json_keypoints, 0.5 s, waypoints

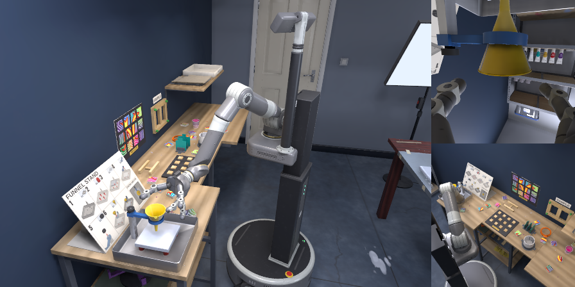R 267 788 214, 8 99 -12, -100 8 0, 124, tips 0 -75 176, 30 125 157, 0 73 178, -30 124 157. Base. Camera -435 1513 951, 46 -78 -43, -86 -51 1
{"arm": {"points": [257.5, 668.9, 228.0, 339.3, 781.6, 213.9, 195.6, 793.7, 214.3], "thumb": [0.0, -74.9, 176.2], "index": [30.3, 124.6, 156.6], "middle": [0.0, 72.6, 177.9], "ring": [-30.3, 124.3, 156.9]}, "base": [0.0, 0.0, 0.000]}

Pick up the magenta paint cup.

{"arm": {"points": [259.2, 661.4, 240.8, 332.1, 774.0, 223.0, 207.6, 785.5, 225.2], "thumb": [0.0, -62.9, 175.2], "index": [30.3, 124.7, 156.6], "middle": [0.0, 60.6, 177.9], "ring": [-30.3, 124.0, 157.6]}, "base": [0.0, 0.0, 0.001]}
